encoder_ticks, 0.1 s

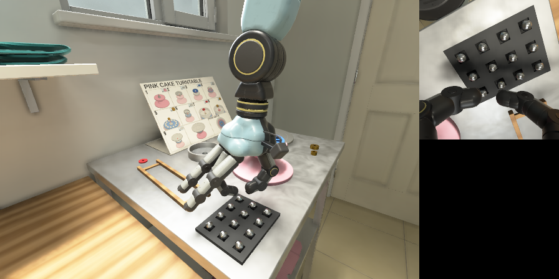R joints -13 43 6 125 1 9 -54, 554 187 48, 4 10 -99, 35 93 10, 19, tips 0 -22 158, 30 125 156, 0 19 160, -30 125 157. Torso joints 635. Base. Camera 311 463 315, 73 -58 -35, -63 -77 -4
1904,2533,2122,3474,2064,2145,1437,19,0,-22,158,30,125,156,0,19,160,-30,125,157,635,0,0,2048

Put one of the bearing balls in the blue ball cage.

1897,2541,2121,3472,2067,2137,1443,18,0,-22,158,30,125,157,0,20,160,-30,124,158,635,0,0,2048
